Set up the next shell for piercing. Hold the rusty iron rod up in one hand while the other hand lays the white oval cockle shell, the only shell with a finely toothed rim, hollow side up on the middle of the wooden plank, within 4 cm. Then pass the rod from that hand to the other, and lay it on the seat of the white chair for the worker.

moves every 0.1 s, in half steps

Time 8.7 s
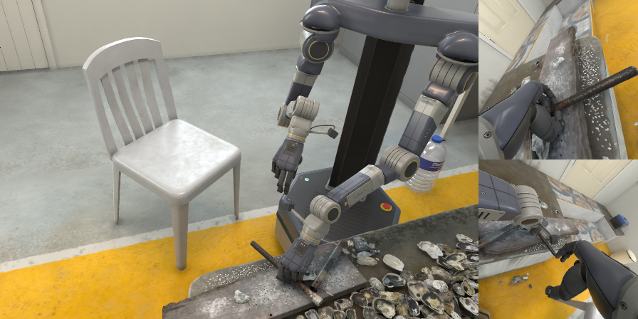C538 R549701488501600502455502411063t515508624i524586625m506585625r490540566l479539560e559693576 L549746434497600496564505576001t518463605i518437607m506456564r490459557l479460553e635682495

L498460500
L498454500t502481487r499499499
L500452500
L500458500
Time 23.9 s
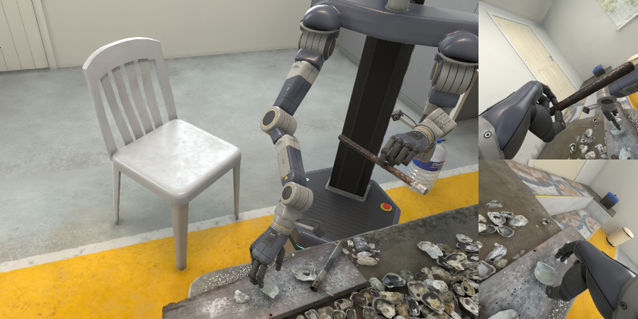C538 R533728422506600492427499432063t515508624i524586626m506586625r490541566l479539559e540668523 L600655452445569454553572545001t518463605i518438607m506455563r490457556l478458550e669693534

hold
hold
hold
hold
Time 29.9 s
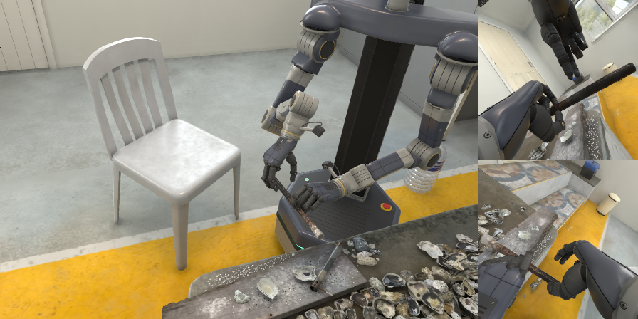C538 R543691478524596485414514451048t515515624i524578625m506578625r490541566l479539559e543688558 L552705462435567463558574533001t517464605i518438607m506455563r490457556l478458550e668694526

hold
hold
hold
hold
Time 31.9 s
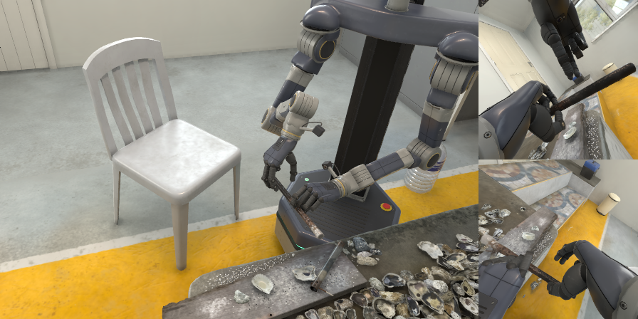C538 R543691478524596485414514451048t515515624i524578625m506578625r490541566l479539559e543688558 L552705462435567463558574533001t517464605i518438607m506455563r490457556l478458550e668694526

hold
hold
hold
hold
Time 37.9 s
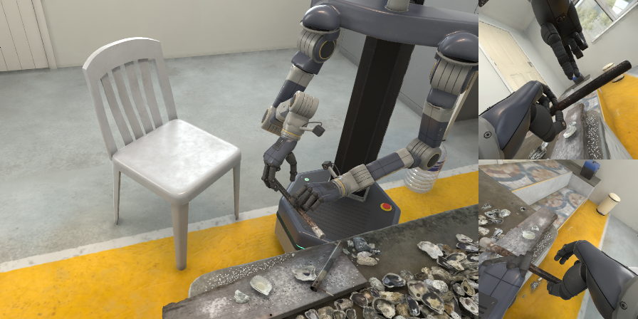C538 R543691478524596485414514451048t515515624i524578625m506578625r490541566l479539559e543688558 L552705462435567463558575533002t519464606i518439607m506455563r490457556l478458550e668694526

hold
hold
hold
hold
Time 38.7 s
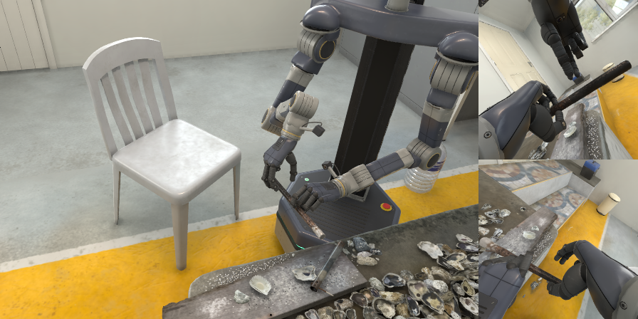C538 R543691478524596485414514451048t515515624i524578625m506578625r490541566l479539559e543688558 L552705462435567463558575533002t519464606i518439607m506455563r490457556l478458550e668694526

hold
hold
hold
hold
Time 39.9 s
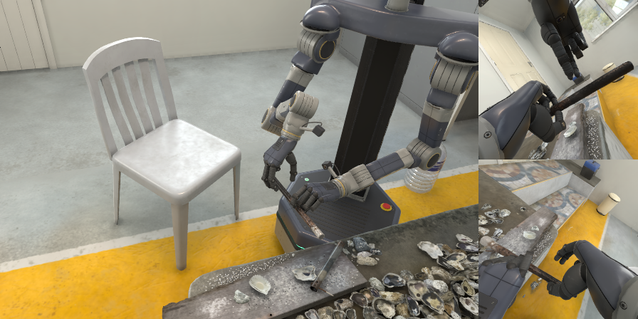C538 R543691478524596485414514451048t515515624i524578625m506578625r490541566l479539559e543688558 L552705462435567463558575533002t518464605i518439607m506455563r490457556l478458550e668694526

hold
hold
hold
hold
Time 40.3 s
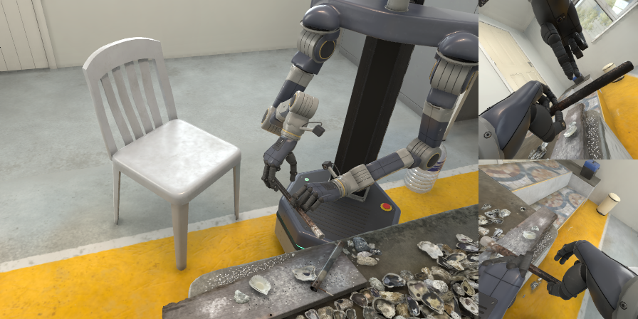C538 R543691478524596485414514451048t515515624i524578625m506578625r490541566l479539559e543688558 L552705462435567463558575533002t518464605i518439607m506455563r490457556l478458550e668694526

hold
hold
hold
hold
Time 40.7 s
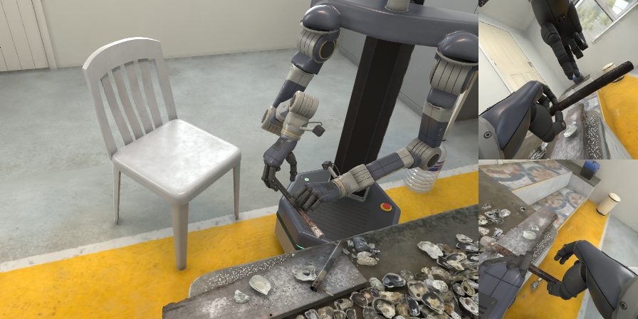C538 R543691478524596485414514451048t515515624i524578625m506578625r490541566l479539559e543688558 L552705462435567463558575533002t518464605i518439607m506455563r490457556l478458550e668694526

hold
hold
R500500498500498500500t500499500i500501500m500501500 L504494501
R495506485500496502500t500491500i500509500m500509500 L513484496
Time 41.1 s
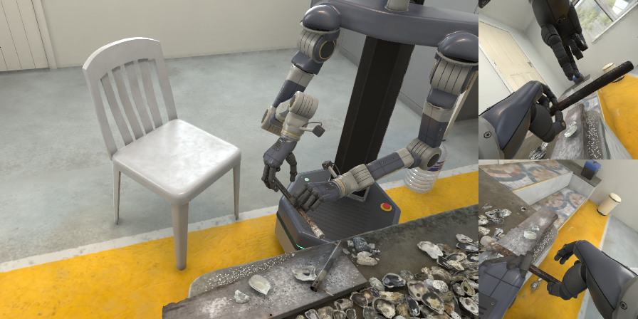C538 R543691477524596486414514451050t515515624i524579625m506579625r490541566l479539559e543688558 L552705462435567463558574533002t518464605i518439607m506455563r490457556l478458550e668694526

R485514469501492504500t500487500i500513500m500513500 L526474492500498500500
R477522449501486506500t500489500 L541460489
R472530432501482506500 L552448485502496500500
R469536423501478506500 L558438484502496500500
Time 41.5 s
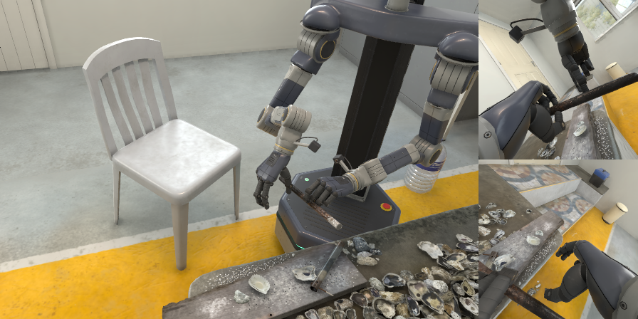C538 R537698464521597490420511441075t515502624i524591625m506591625r490541566l479539559e539685554 L561695458436567462557574535002t517464605i518439606m506455563r490457556l478458550e671693530

R470540419499476508500 L564434483500494498500
R472544418497474508500e472474466 L568430484500494498500
R474546418498474510500 L568428486500494498500
R478550421498472510500 L567426488500492498500
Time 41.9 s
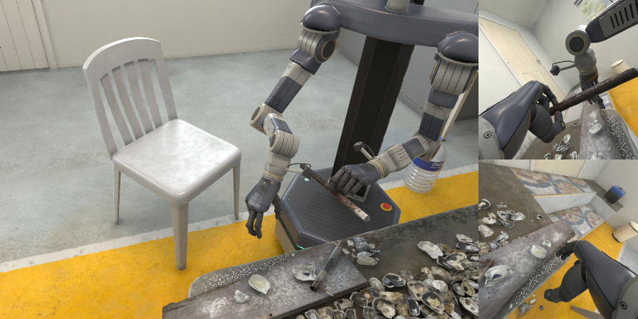C538 R531708446517598494433507427075t515502624i524591625m506591625r490541566l479539559e533679546 L576681455439568459557573537002t517464605i518439606m506455563r490457556l478458550e673693536

R484552422496470509500 L569424490500492498500
R487554425494470509500 L569422492502492500500
R493556428494470509500 L568424494502492500500t502480488i504519486
R498554435494470509500 L565428498500492498500
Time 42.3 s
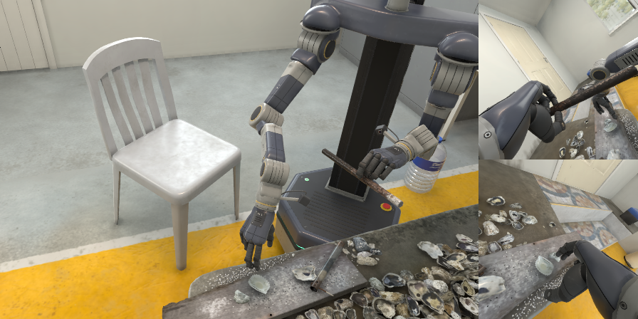C538 R528721430512599496451502413075t515502624i524591625m506591625r490541566l479539559e532673536 L591665453442569456555573542002t517464605i519439607m506455563r490457556l478458550e672692538

R502550443495472507500 L557432500500492498500
R504540458497478506500 L545444500500492500500
R503528472497484506500 L532460502500494500500
R502512486 L518478503
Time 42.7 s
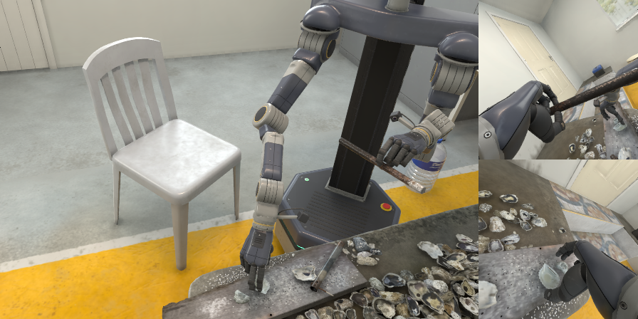C538 R528729421508600496465499406075t515502624i524591625m506591625r490541566l479539559e534668527 L600655452445569453553572544002t517464605i519439607m506455563r490457556l478458550e669693535

hold
L502496502
hold
hold
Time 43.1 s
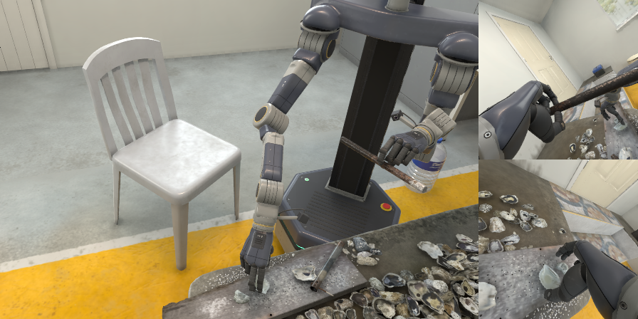C538 R528729421508600495465499406075t515502624i524591625m506591625r490541566l479539559e535668526 L600655452445569453553572545002t517464605i519439607m506455563r490457556l478458550e669693534

hold
L502496500
hold
hold
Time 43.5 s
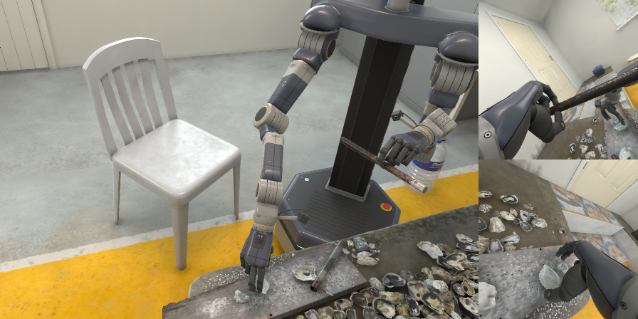C538 R528729421508600495465499406075t515502624i524591625m506591625r490541566l479539559e535668526 L600655452445569453553572545002t517464605i519439607m506455563r490457556l478458550e669693534

hold
hold
Lt504480488i503519487
L502496502
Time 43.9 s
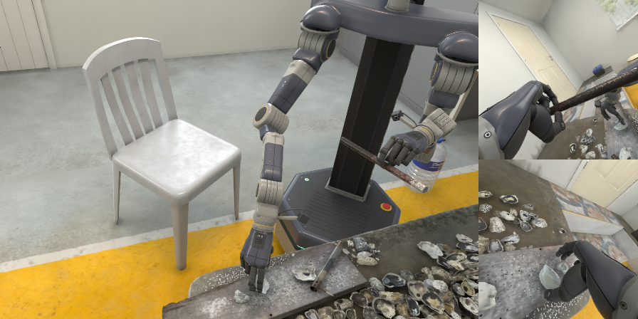C538 R528729421508600495465499406075t515502624i524591625m506591625r490541566l479539559e535668526 L600655452445569453553572544002t517464605i519439607m506455563r490457556l478458550e669693534

hold
hold
hold
hold
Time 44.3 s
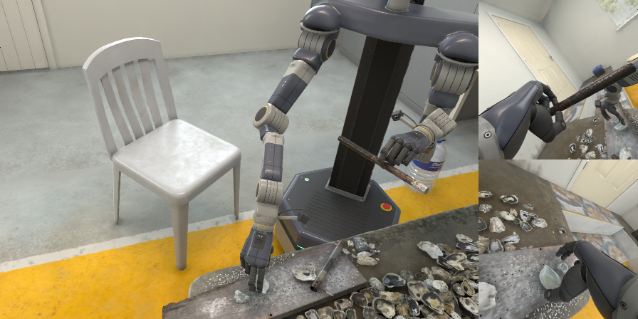C538 R528729421508600495465499406075t515502624i524591625m506591625r490541566l479539559e535668526 L600655452445569453553572544002t518464606i519439607m506455563r490457556l478458550e669693534

hold
hold
hold
hold
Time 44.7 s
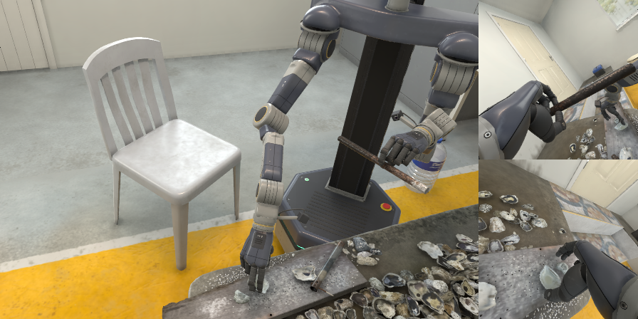C538 R528729421508600495465499406075t515502624i524591625m506591625r490541566l479539559e535668526 L600655452445569453553572544002t518464606i519439607m506455563r490457556l478458550e669693534

hold
hold
hold
R502502502498506500500t500505500i500495500m500495500
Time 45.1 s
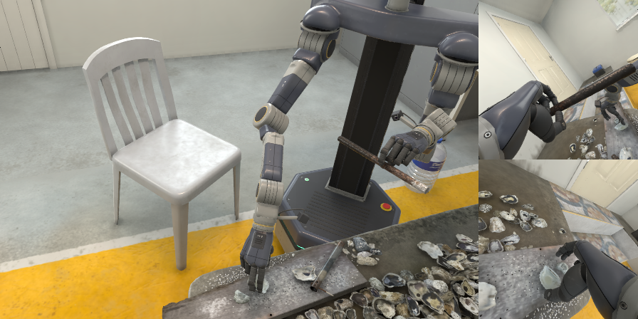C538 R528729421508600495464498407074t515502624i524591625m506591625r490541566l479539559e535668526 L600655452445569453553572544002t518464606i519439607m506455563r490457556l478458550e669693534

R501506504498512500500i500498500m500498500
R501510506500518500500i500497500m500497500
R501512508500524500500t500504500i500498500
R501514508500528500500i500497500m500498500r500500499l500500499e509502496
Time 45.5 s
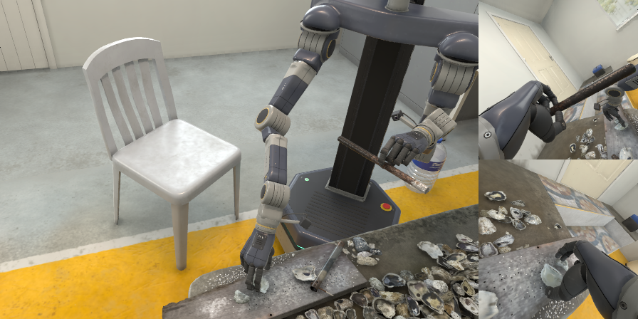C538 R528732422508599493450498413065t515508624i524587625m506588625r490541566l479539559e536670527 L600655452445569453553572544002t518464606i519439607m506455563r490457556l478458550e669693534

R501516506500526502500t500501500i500499500r500500501l500500501
R499520504500520502500t500499500l500500501
R499524506500514500500
R501522504500508500500
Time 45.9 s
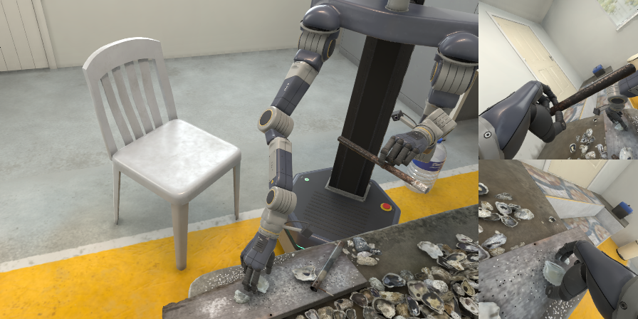C538 R528737423506600493438498421064t515508624i524586625m506587625r490541566l479539560e539670526 L600655452445569453553572544002t518464606i519439607m506455563r490457556l478458550e669693534

R502522502
R500518502
R500512502
R500506502
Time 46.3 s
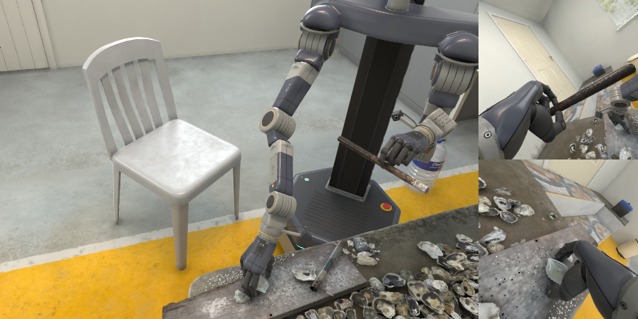C538 R528741423506600493438498422064t515508624i524586625m506587625r490541566l479539560e540670525 L600655452445569453553572544002t518464606i519439607m506455563r490457556l478458550e669693534

hold
hold
Rt500505500i500495500m500496500
Rt500512500i500488500m500488500
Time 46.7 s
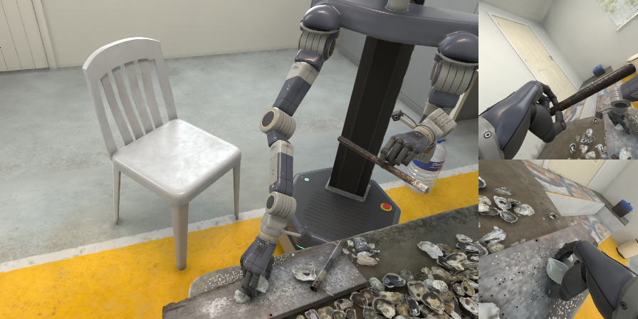C538 R528741423506600493438498422058t515510624i524583625m506584625r490541566l479539560e540670525 L600655452445569453553572544002t518464606i519439607m506455563r490457556l478458550e669693534

Rt500502500i500499500m500499500
Rt500503500i500499500m500499500r500500498l500500499
Rt500502500i500496500m500496500r500500499l500499500
Rt500504500i500495500m500495500l501500500
